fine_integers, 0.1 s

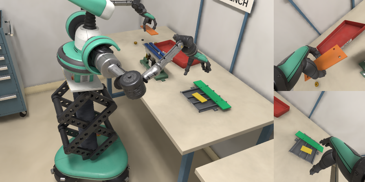R 494 -401 1070, 1 0 -100, 100 0 1, 96, tips 15 -12 123, 21 106 124, 4 106 125, -13 107 122, -28 104 102. L 555 266 1037, 0 0 -100, -100 1 0, 51, tips 15 -12 124, 23 -78 125, 6 -78 125, -10 -43 56, -22 -42 50. Base. Camera -258 -1314 1750, 34 74 -58, 92 -40 2
49431,-40129,106956,22162,22191,103,9600,1495,-1204,12306,2111,10565,12424,395,10633,12532,-1254,10669,12163,-2815,10436,10223,55467,26640,103688,-22147,22278,48,5075,1538,-1212,12426,2337,-7782,12529,622,-7794,12478,-1008,-4256,5572,-2196,-4175,5045,0,0,0

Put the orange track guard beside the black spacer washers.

49427,-40141,106952,22162,22188,94,9600,1492,-1201,12307,2112,10562,12425,393,10631,12533,-1256,10666,12164,-2816,10434,10224,56992,31784,101557,-22191,22211,-29,3599,1633,-3122,12156,2236,-6642,12356,603,-6859,12275,-1056,-4207,5622,-2159,-4175,5043,-3,1,3
